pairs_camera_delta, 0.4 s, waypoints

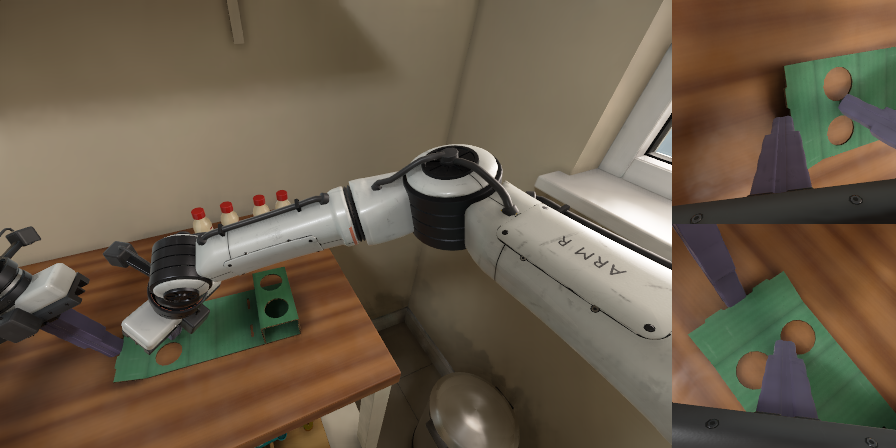R -287 186 533, -44 53 73, 46 -56 69, 0. L -371 203 506, 32 67 67, 89 -45 2, 0. Base. Camera 1354, 0 -79 -62

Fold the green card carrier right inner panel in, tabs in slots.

R: position x=-3 y=+12 z=+8 rotation rx=-1.0 ry=+0.4 rz=-0.2 | L: position x=+25 y=-14 z=+1 rotation rx=+2.6 ry=+5.1 rz=-5.8 grip=+1 | base forward=+0 left=+0 turn_left=+0.0
